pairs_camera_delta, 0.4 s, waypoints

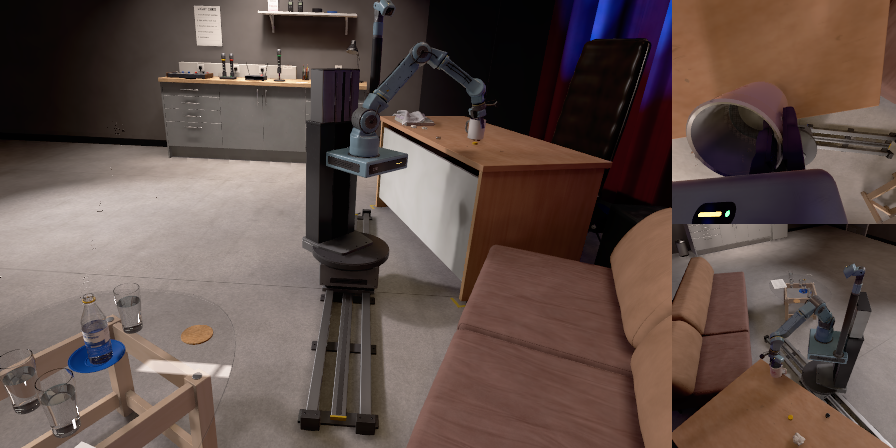R 749 -504 2232, 29 86 42, 22 37 -90, 7. Base. Camera 1290, 3 -93 -38

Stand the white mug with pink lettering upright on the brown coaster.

position x=+0 y=-1 z=-1 rotation rx=+0.7 ry=+0.0 rz=+0.1 grip=-7 | base forward=+57 left=-62 turn_left=-9.3
